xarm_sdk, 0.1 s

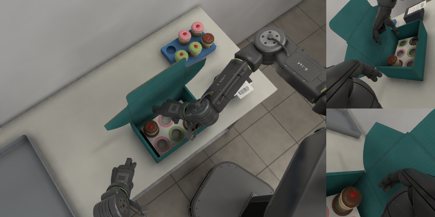R 527 -7 178, 14 3 -99, 97 20 15, 69, tips 12 -1 105, 20 80 106, 6 81 105, -8 34 55, -18 34 49. L 499 240 238, 0 -1 -100, -47 88 0, 79, tips 13 7 104, 20 -85 106, 5 -85 106, -8 -34 56, -18 -32 50. Base. Camera 371 253 1139, 18 -28 -94, -83 -55 1
right.set_servo_cartesian([527.0, -7.2, 178.4, 171.6, -0.1, 101.9])
right.set_gripper_position(728)
right.move_thumb(12.5, -1.5, 104.7)
right.move_index(19.6, 79.7, 105.7)
right.move_middle(5.7, 80.5, 105.5)
right.move_ring(-8.2, 33.6, 55.4)
right.move_little(-18.2, 33.5, 49.4)
left.set_servo_cartesian([498.8, 239.6, 237.6, -179.9, -0.4, -152.0])
left.set_gripper_position(836)
left.move_thumb(12.8, 6.6, 104.4)
left.move_index(20.0, -85.3, 105.5)
left.move_middle(5.3, -85.3, 105.7)
left.move_ring(-8.0, -34.1, 55.5)
left.move_little(-17.6, -32.5, 49.7)
base.move(0.0, 0.0, 0.0)

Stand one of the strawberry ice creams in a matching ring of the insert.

right.set_servo_cartesian([491.3, -53.5, 222.1, 172.2, 0.0, 101.5])
right.set_gripper_position(727)
right.move_index(19.6, 79.9, 105.6)
right.move_middle(5.7, 79.9, 105.5)
right.move_ring(-8.2, 33.6, 54.7)
right.move_little(-18.1, 33.6, 49.4)
left.set_servo_cartesian([498.7, 239.6, 237.7, -179.9, -0.3, -152.0])
left.set_gripper_position(833)
left.move_thumb(12.8, 6.7, 104.8)
left.move_middle(5.3, -85.5, 105.7)
left.move_ring(-8.1, -34.2, 54.8)
left.move_little(-17.4, -32.4, 49.6)
base.move(0.0, -0.1, 0.0)
